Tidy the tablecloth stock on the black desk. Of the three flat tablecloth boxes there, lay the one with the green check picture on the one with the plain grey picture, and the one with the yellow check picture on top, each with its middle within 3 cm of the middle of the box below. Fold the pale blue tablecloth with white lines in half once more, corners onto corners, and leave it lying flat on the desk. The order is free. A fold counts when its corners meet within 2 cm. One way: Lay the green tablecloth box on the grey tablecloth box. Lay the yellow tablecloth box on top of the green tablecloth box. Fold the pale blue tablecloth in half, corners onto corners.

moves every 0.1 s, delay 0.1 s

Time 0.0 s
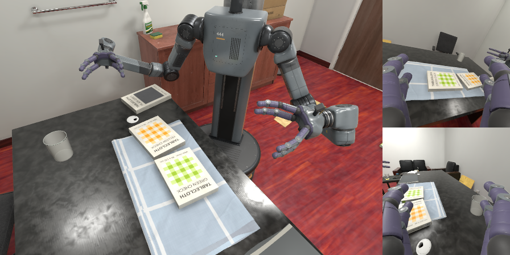C542 R397631494520507402402497479151t522413676i522587676m478587676r478413676e465682599 L566629394402507482480471594151t522588676i522412676m478412676r478588676e645677497

hold
R500498500 L500499500
R500495500e500495500 L500495500e500495500
R500490500e501489500 L500490500e500489500
R500485500e501484500 L500485500e500484501
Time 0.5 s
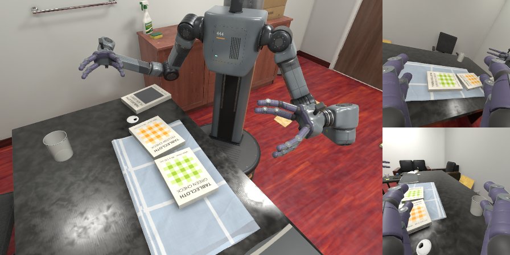C542 R397628494520507402402497479151t522413676i522587676m478587676r478413676e465680599 L566626394402507482480471594151t522588676i522412676m478412676r478588676e645675497

R500481500e500481500 L500481500e500481500
R500477500e499479500 L500477500e501479499
R500473500e497478500 L500473500e501478498
R500475501e498479500 L500476501e501478499
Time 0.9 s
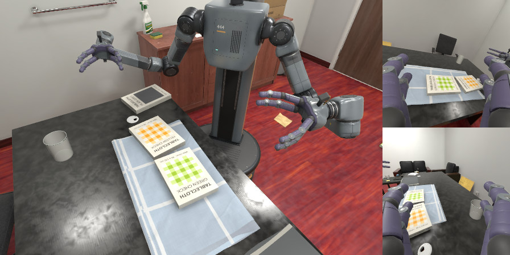C542 R397618494520507402402497479151t522413676i522587676m478587676r478413676e464671599 L566617394402507482480471594151t522588676i522412676m478412676r478588676e645666496

R500479501e500480500 L501479501e500480500
R500481500e501480500 L500480500e500480500
R500480499e500479500 L500479499e500479500
R500479500e500479500 L500479500e500479500
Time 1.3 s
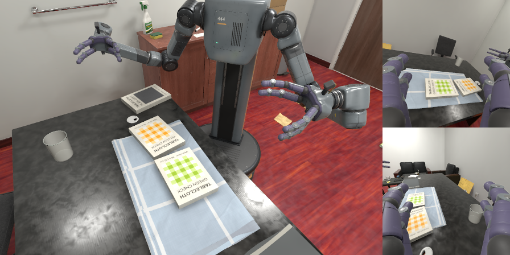C542 R397609494520507402402497479151t522413676i522587676m478587676r478413676e464662599 L566607394402507482480471594151t522588676i522412676m478412676r478588676e645657496

R500480500e501480500 L500480500e499480501
R501479500e501480500 L500480500e500480500
R500480500e501480500 L500481500e500480500
R500480500e500480500 L500480500e500480500
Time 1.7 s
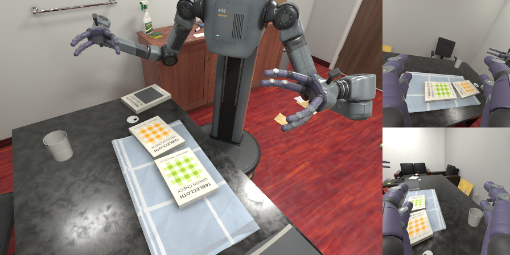C542 R397600494520507402402497480151t522413676i522587676m478587676r478413676e464653599 L566598394402507482480471594151t522588676i522412676m478412676r478588676e645648496

R500481500e501480500 L500480500e500480501
R500480500e501480500 L500480500e500480500
R500480500e500480500 L500480500e500480500
R500479500e500480500 L500480500e500480500
